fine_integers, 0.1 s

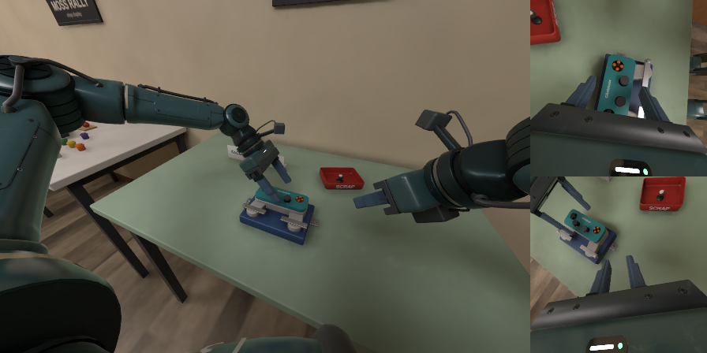R 407 -82 161, 48 40 -78, 61 -79 -3, 28. L 476 100 92, -7 -63 -78, -99 11 0, 76. Base. Head 18 35. Camera 113 27 390, 77 25 -58, 31 -95 0
40734,-8238,16066,-26123,-8833,-9038,2760,47610,10025,9179,17149,-19142,6108,7644,0,0,0,3156,6184

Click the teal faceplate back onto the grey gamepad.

40726,-8228,16062,-26099,-8851,-9044,2760,47207,11125,12266,17620,-18808,6274,7644,-18,-5,0,3156,6179
